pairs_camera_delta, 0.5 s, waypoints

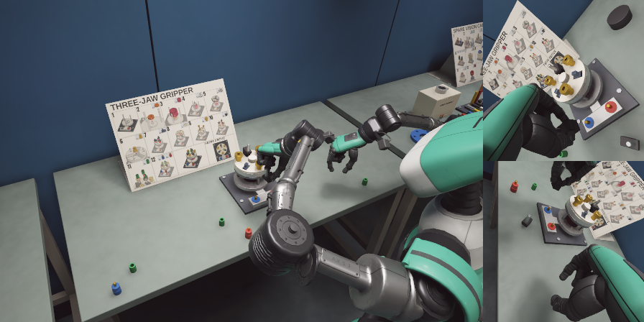R 313 26 1152, -3 79 62, -99 -13 12, 14, tips 15 27 124, 15 68 125, 6 43 74, -10 40 66, -22 39 60. L 86 38 1061, -21 83 53, 49 55 -67, 5, tips 15 -32 124, 16 -59 125, 7 -45 63, -10 -43 56, -22 -42 51. Base. Camera 840, 2 -78 -62

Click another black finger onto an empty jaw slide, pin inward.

R: position x=+0 y=+0 z=+0 grip=+1 thumb thumb_x=+0 thumb_y=-1 thumb_z=+0 index index_x=+0 index_y=+0 index_z=+0 middle middle_x=+0 middle_y=+0 middle_z=+0 ring ring_x=+0 ring_y=+0 ring_z=-1 little little_x=+1 little_y=+0 little_z=-1 | L: position x=-5 y=-76 z=+48 rotation rx=+0.1 ry=+15.5 rz=+13.0 grip=-5 thumb thumb_x=+3 thumb_y=-20 thumb_z=-7 index index_x=+3 index_y=+18 index_z=-7 middle middle_x=+0 middle_y=+0 middle_z=+0 ring ring_x=+0 ring_y=+0 ring_z=+0 little little_x=+1 little_y=+0 little_z=+0 | base forward=+0 left=+0 turn_left=+0.0
